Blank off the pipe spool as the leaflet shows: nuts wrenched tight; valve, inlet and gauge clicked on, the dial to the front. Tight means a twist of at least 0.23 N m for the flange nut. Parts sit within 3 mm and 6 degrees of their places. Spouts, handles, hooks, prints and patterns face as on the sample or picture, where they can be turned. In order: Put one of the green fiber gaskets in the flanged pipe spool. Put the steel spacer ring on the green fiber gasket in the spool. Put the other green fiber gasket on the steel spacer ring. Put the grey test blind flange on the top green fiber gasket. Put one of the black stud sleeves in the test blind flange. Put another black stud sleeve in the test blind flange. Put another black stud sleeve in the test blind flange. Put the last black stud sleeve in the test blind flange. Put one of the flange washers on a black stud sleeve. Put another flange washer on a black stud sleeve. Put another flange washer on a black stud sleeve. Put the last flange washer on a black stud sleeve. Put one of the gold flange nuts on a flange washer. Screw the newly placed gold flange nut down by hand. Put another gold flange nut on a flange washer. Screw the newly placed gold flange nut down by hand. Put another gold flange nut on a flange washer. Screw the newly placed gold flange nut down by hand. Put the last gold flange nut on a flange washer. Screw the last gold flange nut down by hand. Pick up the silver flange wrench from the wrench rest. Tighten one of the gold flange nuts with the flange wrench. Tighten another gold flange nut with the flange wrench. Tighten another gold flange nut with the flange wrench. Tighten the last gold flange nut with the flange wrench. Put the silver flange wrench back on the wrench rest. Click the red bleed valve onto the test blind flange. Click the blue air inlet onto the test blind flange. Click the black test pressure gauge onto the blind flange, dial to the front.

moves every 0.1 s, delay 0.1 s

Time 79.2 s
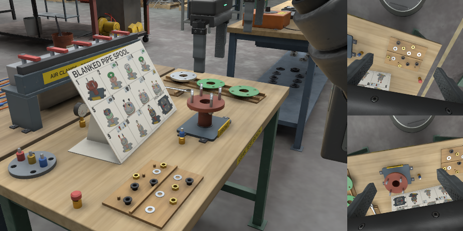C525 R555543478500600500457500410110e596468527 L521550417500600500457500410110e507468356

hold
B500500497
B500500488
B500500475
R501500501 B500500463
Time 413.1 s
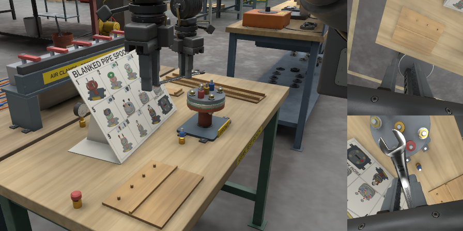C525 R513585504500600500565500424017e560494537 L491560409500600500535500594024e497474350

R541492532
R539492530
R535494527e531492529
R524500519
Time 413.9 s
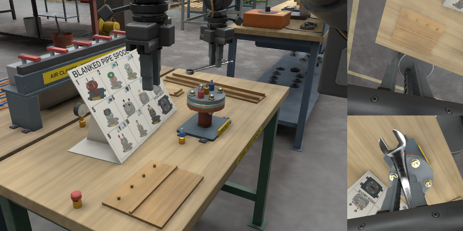C525 R537583523501600500564499424017e578491560 L491560409500600500535500594024e497474350

hold
hold
hold
B501500499
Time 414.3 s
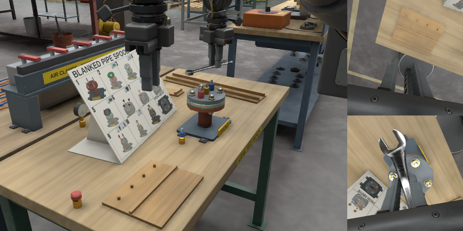C525 R537583523501600500564499424017e578491560 L491560409500600500535500594024e497474350

B509500495
B523500487
B539499478
R496503505 B550499472
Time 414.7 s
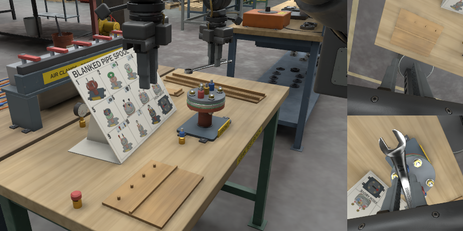C525 R536582525500600500563500423017e576491563 L488559412499600500536500593024e492474354

L494503507 B554499470
B553499470
L502499499 B545499474
B533499481
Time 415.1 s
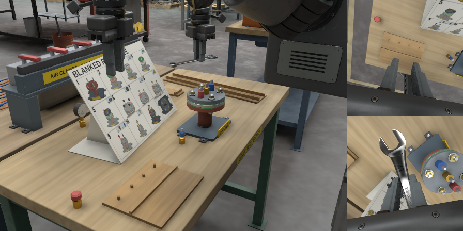C525 R524584546501600499556499417017e570491578 L466560437500600499544500590024e468474378

R504496496501500501500 L505497495 B516500491
hold
R502497496
hold
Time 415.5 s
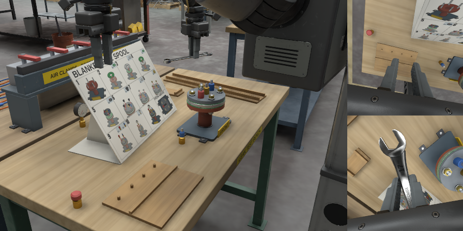C525 R521584554501600500553499415017e568491585 L459560447500600499548501588024e458474388

hold
hold
hold
hold
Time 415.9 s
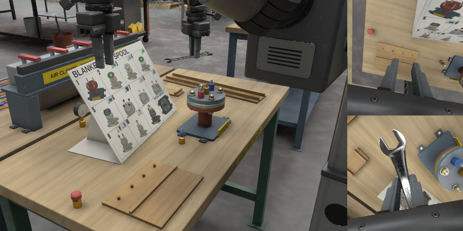C525 R521583553501600500554500416017e567491584 L460560446500600500547500588024e459474387

hold
hold
hold
R500498504500502500500
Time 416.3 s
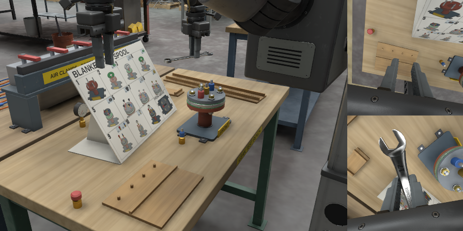C525 R521583553501600500553500416017e567491584 L460560446500600500547500588024e459474387

R500498509500505500500
R501508518500511501500
R501521527500517501500
R498531535500521500500
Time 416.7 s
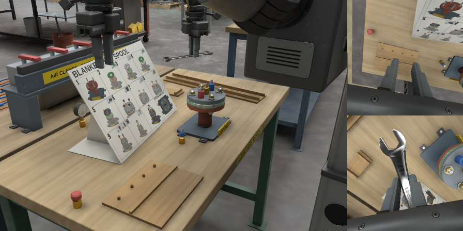C525 R521584557500600500547500412017e569492586 L460560446500600500547500588024e459474387

R494534539500523500500
R490536540500525500500
R486536538500525500500
R482535536501525501500
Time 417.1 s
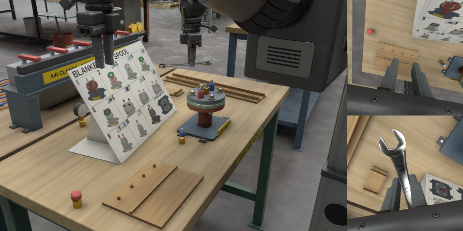C525 R518598572501600499516499401017e571503590 L460560446500600500547500588024e459474387

R479535535501524501500e484527492
R477535534501524500500
R476534532500524500500
R478533529500522501500
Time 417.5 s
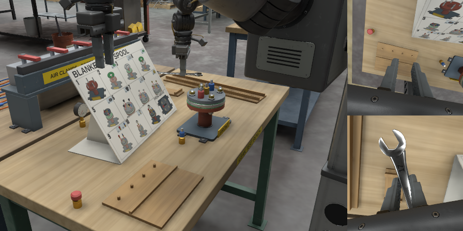C525 R510613586501600500481500402017e564516586 L460560446500600500547500588024e459474387

R481530525501518501500
R488527515501511501500
R494525506
R498519500
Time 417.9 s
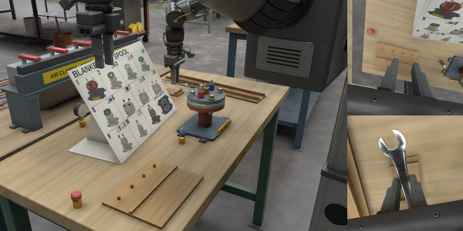C525 R503626597501600499457500410017e555529577 L460560446500600500547500588024e459474387

R499512499
R500506500
hold
hold
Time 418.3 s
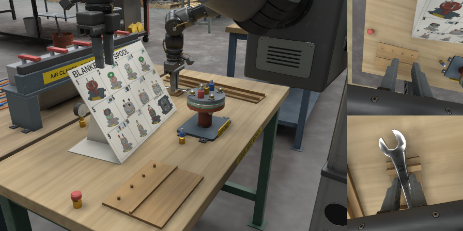C525 R502632597500600500456500410017e553534574 L460560446500600500547500588024e459474387

R500500500500500500515 L497510493500500500515
R500498500 L493522486
R500488499 L489535478
R501477498500498500500 L486544472
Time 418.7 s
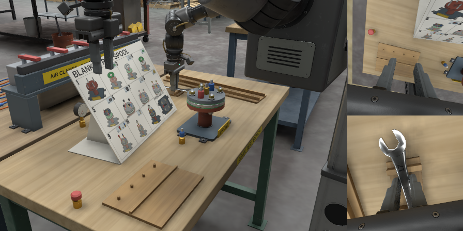C525 R502631597500600500456500410024e553534574 L459564443500600500547500588039e458477385

R510467496500489500500 L485549468
R521463493500479500500e528460528 L486548468e497533475
R530460491500470500500 L487548469
R534461488500466500500 L486547470e501536474
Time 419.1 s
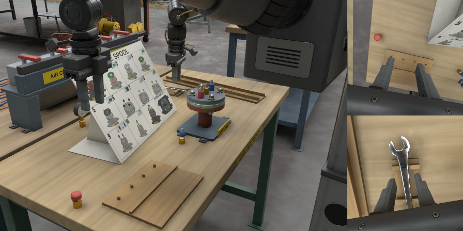C525 R506620595500600500470500405032e560523583 L453583431501600500547500588039e455491375

R536461488500464500500 L485549469e502543474
R535461487499463499500 L485549469e504542475
R535461487499463499500 L485549468e507538475
R536463487499463499500e520482506 L486547470e508533480
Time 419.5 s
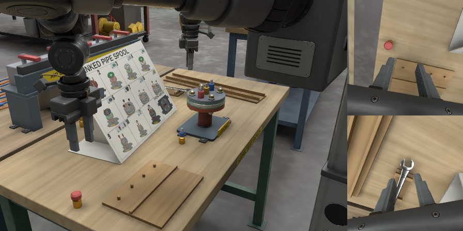C525 R520603591499600501519501402032e575506592 L448603419501600499547500588039e456507365

R536462487500463499500e534467507 L490539480e505526488
R536461488500464500500e534460503 L495529490
R537461488499463500500e535463501 L498517496
R536461488499463499500
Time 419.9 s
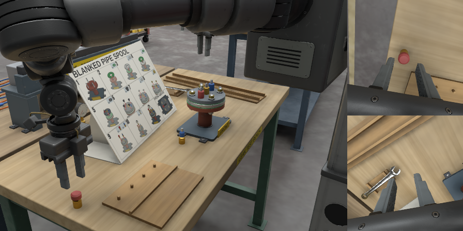C525 R534588586500600501565501424032e589492596 L443620409501600499547500588039e458518360

R535461488499464499500 L500500501
R536462488500464499500
R535463488500464499500
R532465489500467499500e534478494
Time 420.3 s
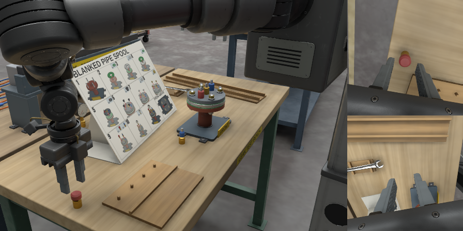C525 R549572581500600500594500467032e604481596 L443622409500600500547500588039e458519361

R525472491499474499500e526483494
R517481494499482499500e518489496
R508491497499491499500
hold
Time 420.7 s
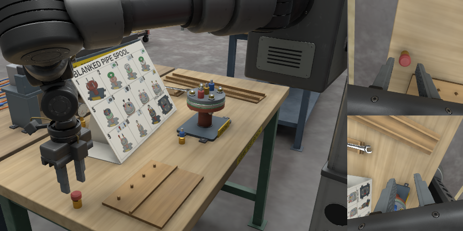C525 R559560577500600500600500504032e616474595 L443622409500600500547500588039e458519361

hold
R500501500500500500500
hold
hold
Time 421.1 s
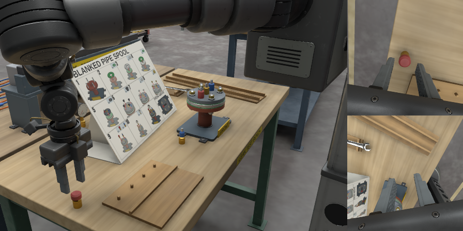C525 R560560577500600500600500507032e616474594 L443622409500600500547500588039e458519361

L502508499
L503516498
L503519498
L501515499
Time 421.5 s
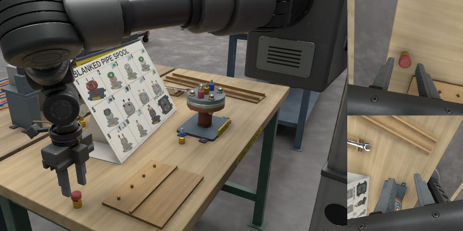C525 R560560577500600500600500507032e616474594 L444625409500600500547500588039e458520361

L500508500
L501503500
L501500500
hold
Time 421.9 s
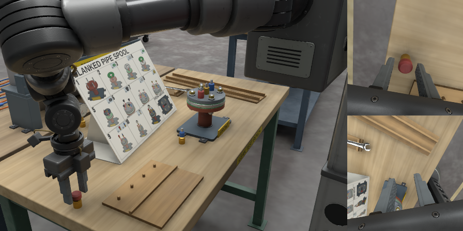C525 R560560577500600500600500507032e616474594 L444629409500600500547500588039e457522362

L500499500500500500461
hold
hold
L500500500
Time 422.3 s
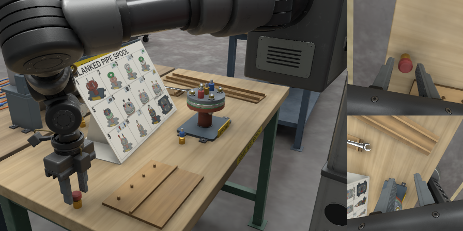C525 R560560577500600500600500507032e616474594 L444629408500600500547500588032e457522362

hold
hold
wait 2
L500488501
L502476503
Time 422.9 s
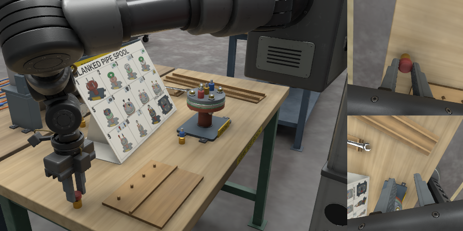C525 R560560577500600500600500507032e616474594 L444629408500600499547500588024e457522362

L511470514
L523472526
L532476537
R500500501e501500500 L536481542e485491535
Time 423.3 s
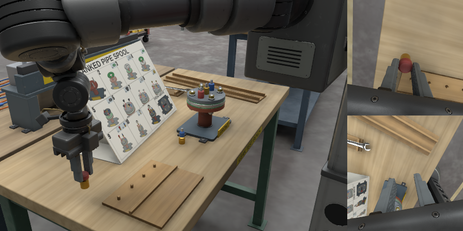C525 R560560577500600500600500507032e616474594 L450617416500600500547500588024e457518362

Re500499499 L537483543e484490543
Re499499499 L537483542e485490548
L537482543e487491555
L537483542e489489557
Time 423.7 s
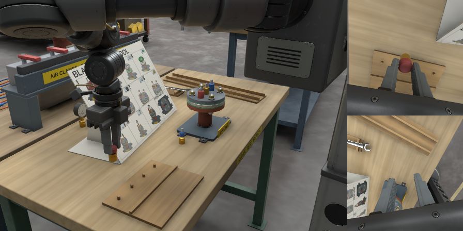C525 R560560577500600500600500507032e616474594 L465610434500600500547501588024e450515379

L538483543e493488563
L538482543e498487566
L538483543e502484566
L537482543e510474569
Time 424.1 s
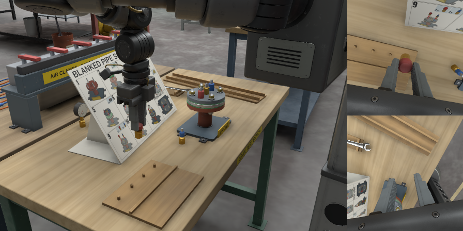C525 R560560577500600500600500507032e616474594 L480603452500600499548501588024e447510405

L537483542e514473565
L537483542e520478563
L537483542e522483557
L537482543e526483554
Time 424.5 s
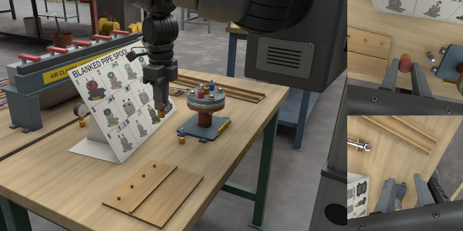C525 R560560577500600500600500507032e616474594 L495596470500600499547501588024e452500433

L537483542e529485550
L537482542e531485546
L538482543e533486543
L537483542e534487539
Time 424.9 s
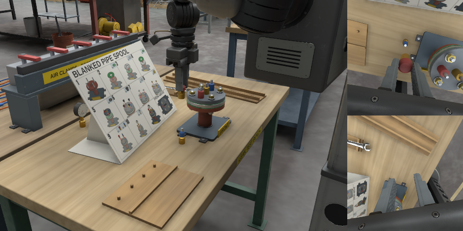C525 R560560577500600500600500507032e616474594 L510588488500600499547501588024e463494455

L535484539
L530487534
L520498523
L509508511
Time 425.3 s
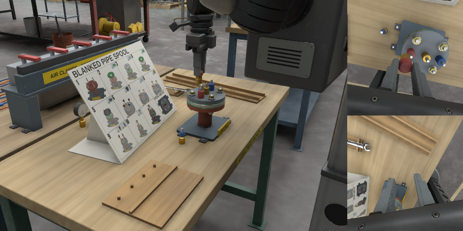C525 R560560578500600500600500507032e616474594 L523583504500600499547501588024e477489470

L502509503
L499504500
hold
hold
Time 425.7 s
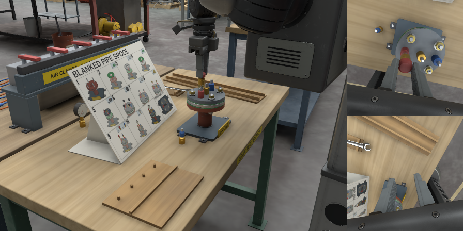C525 R560560577500600500600500507032e616474594 L524586505500600500547500588024e479492473

hold
L500503499
L500506499
L500507499
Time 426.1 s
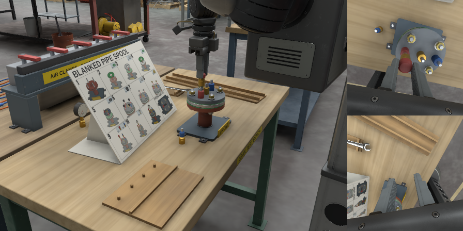C525 R560560577500600500600500507032e617474594 L524586505500600500547500588024e479492473

L500507499
L500508499
L500508500500500500510
L500506500500500500508
